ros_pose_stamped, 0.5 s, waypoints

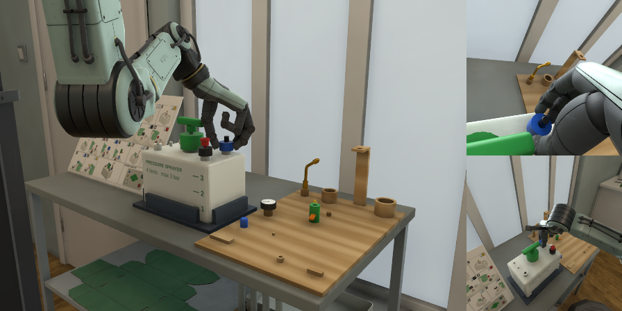R 210 484 181, -3 13 -99, 97 26 1, 30, tips 19 33 149, 31 83 150, 8 80 149, -13 51 67. Base. Camera 301 -458 385, -7 97 -24, 100 7 -1
pose: {position: {x: 0.2105, y: 0.4844, z: 0.1814}, orientation: {x: -0.607, y: -0.792, z: -0.043, w: 0.052}}
gripper: {position: 0.0296}
thumb: {thumb_x: 0.0188, thumb_y: 0.0328, thumb_z: 0.1486}
index: {index_x: 0.0310, index_y: 0.0828, index_z: 0.1504}
middle: {middle_x: 0.0078, middle_y: 0.0802, middle_z: 0.1494}
ring: {ring_x: -0.0134, ring_y: 0.0514, ring_z: 0.0672}
base: {forward: 0.0000, left: 0.0000, turn_left: 0.000}

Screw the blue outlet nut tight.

pose: {position: {x: 0.2125, y: 0.4839, z: 0.1812}, orientation: {x: -0.426, y: -0.902, z: -0.031, w: 0.059}}
gripper: {position: 0.0348}
thumb: {thumb_x: 0.0188, thumb_y: 0.0300, thumb_z: 0.1486}
index: {index_x: 0.0310, index_y: 0.0839, index_z: 0.1504}
middle: {middle_x: 0.0076, middle_y: 0.0823, middle_z: 0.1495}
ring: {ring_x: -0.0133, ring_y: 0.0503, ring_z: 0.0739}
